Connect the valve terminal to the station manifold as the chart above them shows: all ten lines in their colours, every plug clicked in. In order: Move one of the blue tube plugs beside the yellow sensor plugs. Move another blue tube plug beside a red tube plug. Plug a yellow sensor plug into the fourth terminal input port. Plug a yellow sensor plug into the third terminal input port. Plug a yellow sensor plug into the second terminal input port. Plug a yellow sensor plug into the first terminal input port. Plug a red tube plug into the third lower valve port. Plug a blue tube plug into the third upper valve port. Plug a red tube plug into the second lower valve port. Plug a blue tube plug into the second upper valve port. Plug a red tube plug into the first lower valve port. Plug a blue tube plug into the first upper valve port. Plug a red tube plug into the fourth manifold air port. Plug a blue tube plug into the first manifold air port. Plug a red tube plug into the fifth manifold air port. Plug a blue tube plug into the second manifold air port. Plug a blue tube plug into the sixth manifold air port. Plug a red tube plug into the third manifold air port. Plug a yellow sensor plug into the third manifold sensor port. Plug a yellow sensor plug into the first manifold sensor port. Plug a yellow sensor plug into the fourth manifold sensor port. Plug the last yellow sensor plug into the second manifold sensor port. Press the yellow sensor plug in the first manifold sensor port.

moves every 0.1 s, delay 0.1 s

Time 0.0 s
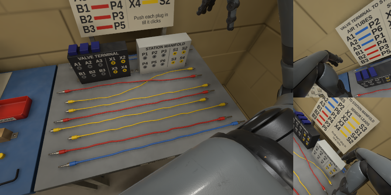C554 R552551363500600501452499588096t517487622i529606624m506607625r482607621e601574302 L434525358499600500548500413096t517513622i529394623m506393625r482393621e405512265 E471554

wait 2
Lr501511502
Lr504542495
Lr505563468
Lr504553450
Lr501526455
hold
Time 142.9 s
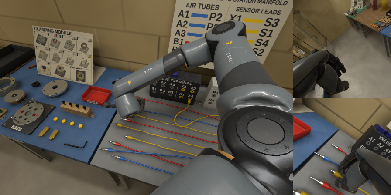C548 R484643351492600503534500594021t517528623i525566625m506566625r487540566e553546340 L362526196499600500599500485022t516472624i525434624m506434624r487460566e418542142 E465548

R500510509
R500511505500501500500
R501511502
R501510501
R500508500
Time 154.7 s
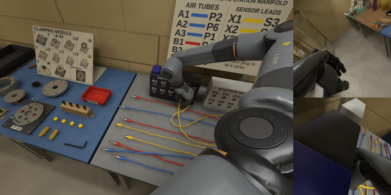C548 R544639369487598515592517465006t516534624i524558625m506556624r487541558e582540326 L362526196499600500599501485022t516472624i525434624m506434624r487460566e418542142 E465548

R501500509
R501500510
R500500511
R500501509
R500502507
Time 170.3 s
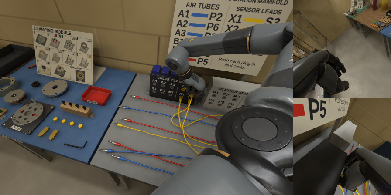C548 R555625366503599513595501469015t517532623i525563625m506563624r486543556e587534320 L362525196499600499599500485022t516472624i525434624m506434624r487460566e418542142 E465548

R499502496r500499502
Rt500499500m500501500r500498505
R500501500500500500500t500498500r500497506
Rr500498507
Rt500502500i500497500m500498500r500499506
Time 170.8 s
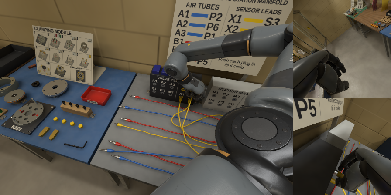C548 R555626365505598519595501468018t517529623i525565625m506564624r487541561e587534320 L362525196499600499599500485022t516472624i525434624m506434624r487460566e418542142 E465548

Rt500504500i500495500m500496500
hold
Rt500503501i500495500m500496501r500500501
Rt500498500i500495500m500496500
Ri500499500m500496500
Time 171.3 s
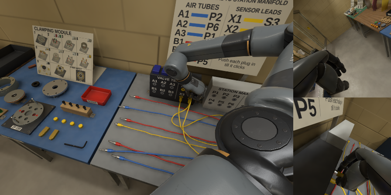C548 R555626365505598519595501468011t517532624i525560625m506560625r487540566e587534320 L362526196499600500599500485022t516472624i525434624m506434624r487460566e418542142 E465548

Rm500495500
Rm500495500
Ri500501500m500498500
Rt500507499i500496499m500498498r500500499
Rt501511497i499494498m500497497r500500497
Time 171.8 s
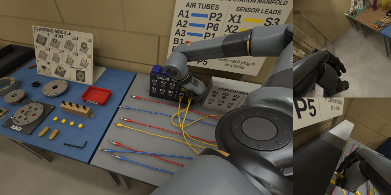C548 R555626365505598519595501468011t517529623i525559625m506556625r487540567e587534320 L362526196499600500599500485022t516472624i525434624m506434624r487460566e418542142 E465548

hold
Rt501511497i499494498m500495498r500500497
Rt501512496i499492497m500494497r500500497
Rt501513496m500493497r500500497
Rt501514496r500500497
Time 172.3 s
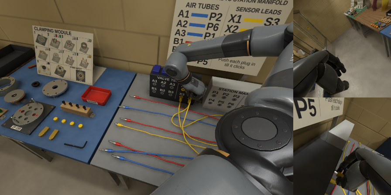C548 R555626365505598519595501468007t517532623i524558624m506555624r487540562e587534320 L362526196499600500599500485022t516472624i525434624m506434624r487460566e418542142 E465548

R500500500499501500500r500500497
R500498501495502502500
R500498503491503503500r500501498
R500498505
R500499506498501501500t502515495i499491497m500493497r500501498
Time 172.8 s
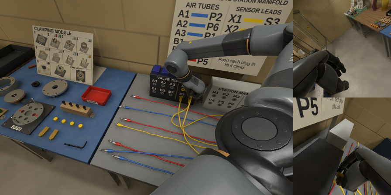C548 R555625365503599510594501465007t516532623i524558624m506555624r487541558e586534321 L362526196499600500599500485022t516472624i525434624m506434624r487460566e418542142 E465548

R501499508t503517494i499490496m500492496r500501499
R501500509t503519493i499489496m500491495r500501499
R501500510t503520493i499488496m500490495r500501499
R500499510r500501499
R500501509t503520493
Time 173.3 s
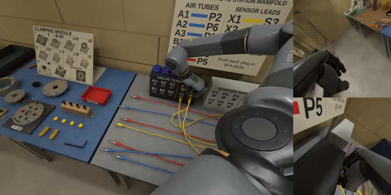C548 R555625368503600509593500464007t516533623i524558625m506556624r487542557e586535323 L362526196499600500599500485022t516472624i525434624m506434624r487460566e418542142 E465548

R500502507
R501502507
R502501507
R502500507
R501499507
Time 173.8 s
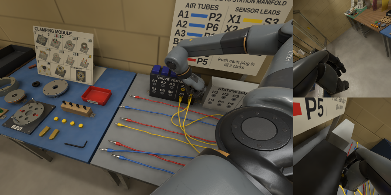C548 R555625368503600509593500464006t515534623i524558625m506556624r486543556e586535323 L362526196499600500599500485022t516472624i525434624m506434624r487460566e418542143 E465548

R500500505
R499501502
R499501499
R499501498
R499501498
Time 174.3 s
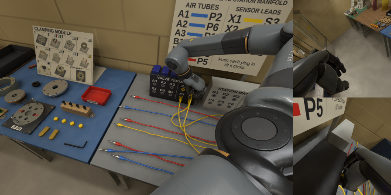C548 R555625367503599510593501464006t516534623i524558625m506556624r486543556e586535321 L362525196499600500599501485022t516472624i525434624m506434624r487460566e418542142 E465548

hold
R499500498
hold
Rm500489495
Rt502514496i499492497m500494497r500499502
Rt501503499i500501499m500503499r500499505
Rt500495501i501508500m500509500r500498509
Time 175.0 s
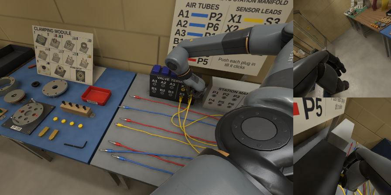C548 R555625366503599510593501465007t516533623i524558625m506556624r487542557e586534321 L362525196499600499599501485022t516472624i525434624m506434624r487460566e418542142 E465548

Rt500494501i501508500m500510500r500499508
Rt500493501i501507500m500508501
Rt500497500i500503500m500503500r500500503
hold
Ri500499500
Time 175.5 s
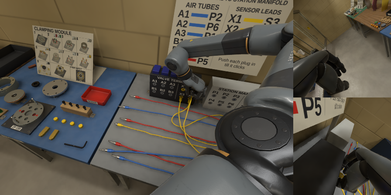C548 R555625366503599510594501465022t517527623i525567625m506566624r487541567e586534321 L362525196499600500599500485022t516472624i525434624m506434624r487460566e418542142 E465548

R499498499
R499494496
R496489491500499500500
R493485486500497500500
R486484481500492500500
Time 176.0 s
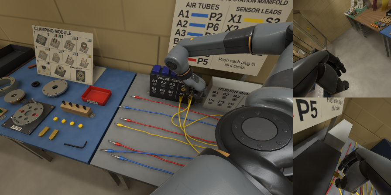C548 R553621362503599510594501467022t517527623i525566625m506566624r487541567e588533319 L362525196499600499599500485022t516472624i525434624m506434624r487460566e418542142 E465548

R478486478500487499500
R470491478499484499500
R465495479499482500500e490499509
R461498482499481500500e485501514
R460499484499481500500e483503516
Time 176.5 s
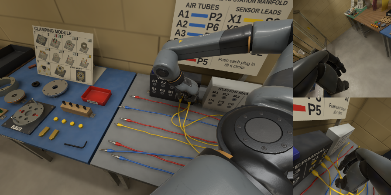C548 R537616351500599510600500496022t517527623i525566625m506566624r487541567e585532322 L362526196499600499599501485022t516472624i525434624m506434624r487460566e418542142 E465548

R460501485500481500500e479505518
R459501486500481500500
R459502487500481500500
R459504488499482500500
R459505488499482500500
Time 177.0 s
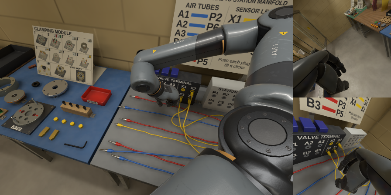C548 R515617344497600509595500531022t517527623i525566625m506566624r487541567e572536332 L362526196499600500599501485022t516472624i525434624m506434624r487460566e418542142 E465548

R459505489500481500500
R459506490500481500500
R459508490500481500500e465505512
R460510490500481501500
R460511491500481501500
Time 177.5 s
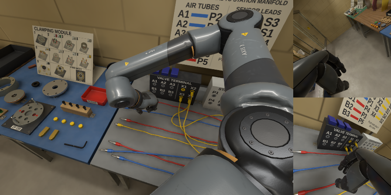C548 R493621339494600507578500562022t517527623i525566625m506566624r487541567e553539339 L362526196499600500599501485022t516472624i525434624m506434624r487460566e418542142 E465548

R461512491500481500500
R461515492500481500500
R463519493500481500500
R466522494500481500500
R472526495500481500500
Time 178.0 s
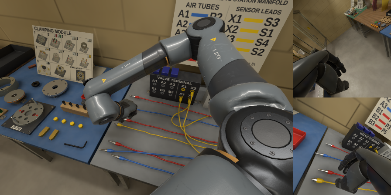C548 R473630334493600505552500586022t517527623i525566625m506566624r487541567e536545341 L362526196499600499599500485022t516472624i525434624m506434624r487460566e418542142 E465548

R479528496499483501500
R487523498499487501500
R494516499500492500500
R498508500500496500500
R500503500
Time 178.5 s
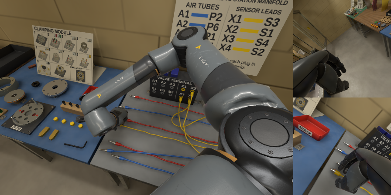C548 R465641333492600502533500594022t517527623i525566625m506566624r487541567e530550341 L362525196499600499599501485022t516472624i525434624m506434624r487460566e418542142 E465548

R501500500500500501500
R501500500
hold
R501502504
R501505508
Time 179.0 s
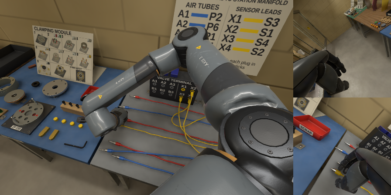C548 R466641333491600502533501595022t517527623i525566625m506566624r487541567e531550341 L362525196499600500599500485022t516472624i525434624m506434624r487460566e418542142 E465548

R502508510500499500500
R502509510
R501510508
R500511503
R500510499
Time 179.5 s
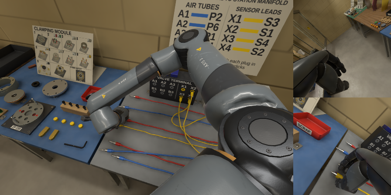C548 R466646338491600502532501595022t517527623i525566625m506566624r487541567e532552341 L362525196499600500599500485022t516472624i525434624m506434624r487460566e418542142 E465548

R499508497
R499506496
R500504497
R500504498m500500501
hold
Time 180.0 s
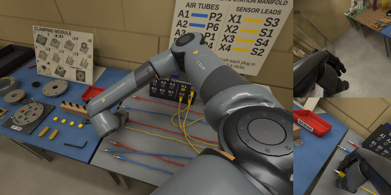C548 R466648337491600503532500595022t517527623i525566625m506567624r487541567e530554341 L362526196499600500599501485022t516472624i525434624m506434624r487460566e418542142 E465548

hold
hold
R501504499t500504500i500495500m500496501
R501505500
R501505500t500504500i500495500
Rt500504500i500495500m500496501
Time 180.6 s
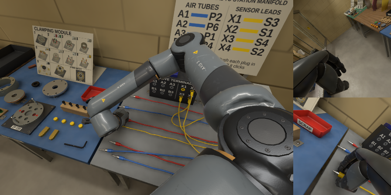C548 R466648338492600503532500595015t517530623i525561625m506564624r487541567e530554341 L362526196499600500599501485022t516472624i525434624m506434624r487460566e418542142 E465548

Rt500504500i500495500
R500505497t500504500i499495500m500496500
Rt500499500i500499500m500496500
Rm500496500
Rt501506498i499494498m500498499r500500499
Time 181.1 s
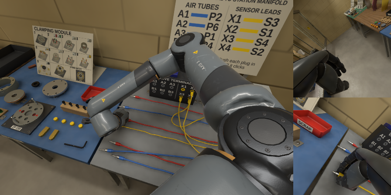C548 R466648338491600503532500595011t517532624i525559625m506561624r487541567e530554341 L362526196499600500599501485022t516472624i525434624m506434624r487460566e418542142 E465548

Rt502519494i499488496m500494498r500500497
Rt504530488i499483494m500489495
Rt504532486i499482492m500488494r500500497
Rm500487494r500500497
Ri498481492r500500497
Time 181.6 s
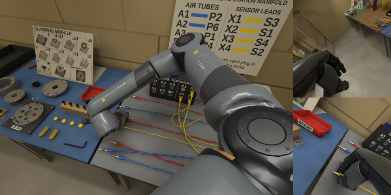C548 R466648337491600503532500595007t516535623i524558625m506560623r487541563e531554341 L362526196499600500599501485022t516472624i525434624m506434624r487460566e418542142 E465548

R501501499r500500497
R501496499r500500497
R500489500
R500483501r500501497
R501484501
